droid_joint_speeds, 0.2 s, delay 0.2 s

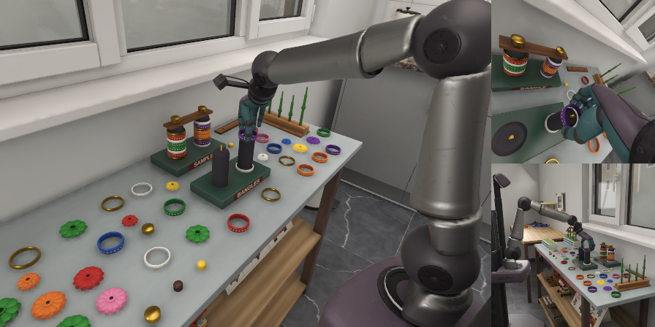R joints -23 17 -15 94 -23 40 47, 590 54 147, 0 0 -100, 92 -39 0, 48, tips 15 15 124, 21 77 126, 4 80 126, -12 73 122, -28 75 109. Torso joints 468. Base. Camera -56 505 536, 69 -49 -53, -54 -84 8

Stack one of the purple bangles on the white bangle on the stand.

[-0.06, 0.19, -0.08, 0.18, -0.13, -0.34, 0.24, 0.65, 0.000, 0.000, 0.000, 0.000, 0.000, 0.000, 0.000, 0.000, 0.000, 0.000, 0.000, 0.000, 0.000, 0.000, 0.000, 0.000, 0.000, 0.000, 0.00]
